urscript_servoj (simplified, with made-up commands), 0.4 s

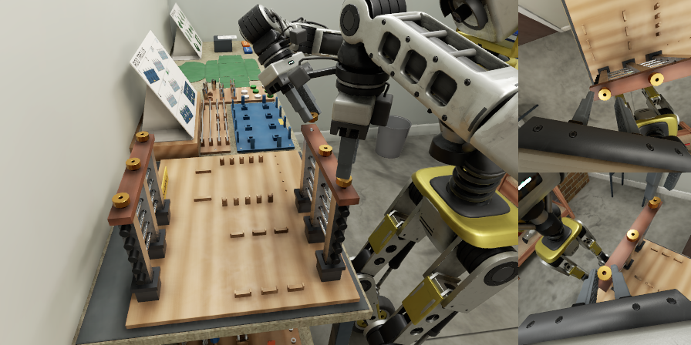R joints 92 34 -74 95 -46 92 -66, 355 -42 1122, -48 47 -74, 71 71 -1, 24. L joints 112 47 -82 115 -65 104 43, 350 166 1133, 0 0 -100, -49 -87 0, 38. Torso joints 421. Base. Camera 538 584 1419, -10 -82 -57, -99 12 -1
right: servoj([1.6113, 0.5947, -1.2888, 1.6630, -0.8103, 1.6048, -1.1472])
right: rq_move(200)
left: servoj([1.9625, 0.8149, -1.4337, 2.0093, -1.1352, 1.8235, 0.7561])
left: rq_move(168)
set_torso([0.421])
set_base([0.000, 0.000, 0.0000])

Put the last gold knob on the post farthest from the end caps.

right: servoj([1.5986, 0.5966, -1.2931, 1.6705, -0.8209, 1.5954, -1.1526])
right: rq_move(255)
